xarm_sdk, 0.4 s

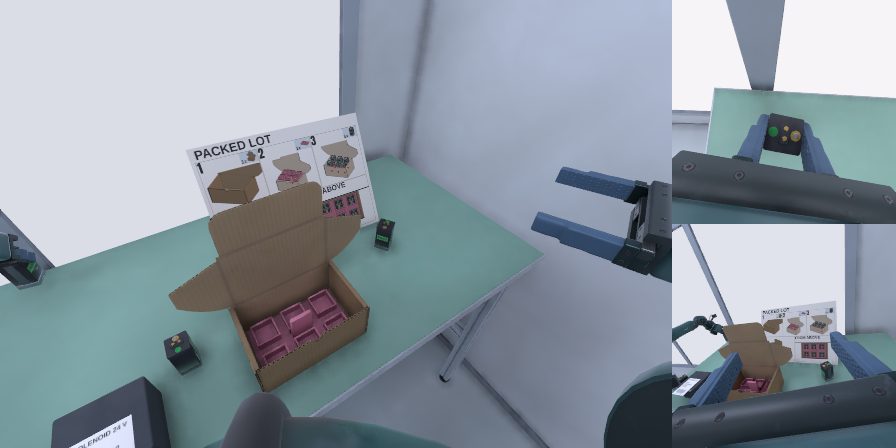R 334 -338 356, 79 61 -7, 61 -79 1, 110. L 636 523 118, 59 10 -80, 16 -99 0, 38. Base. Camera 111 -18 571, 73 -16 -67, -21 -98 0
right.set_servo_cartesian([334.4, -337.9, 355.6, 175.8, -86.0, 41.8])
right.set_gripper_position(850)
left.set_servo_cartesian([635.8, 522.9, 118.3, -179.7, -37.0, 9.3])
left.set_gripper_position(291)
base.move(0.0, 0.0, 0.0)

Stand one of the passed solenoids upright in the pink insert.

right.set_servo_cartesian([334.0, -338.1, 355.6, 175.7, -86.0, 41.9])
left.set_servo_cartesian([580.1, 467.9, 174.9, -179.8, -32.9, 11.0])
left.set_gripper_position(0)
